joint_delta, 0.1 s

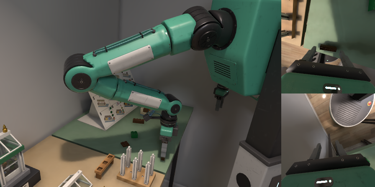R joints -5 22 -25 126 20 -111 5, 350 -196 83, -1 0 -100, -51 86 0, 50. L joints 26 68 -104 139 13 -70 -33, 138 273 44, 0 0 -100, 83 -56 0, 82. Torso joints 792. Base. Camera -521 694 608, 85 -37 -38, -37 -93 7

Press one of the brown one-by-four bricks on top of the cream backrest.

L492487500472494515502500 B500500500
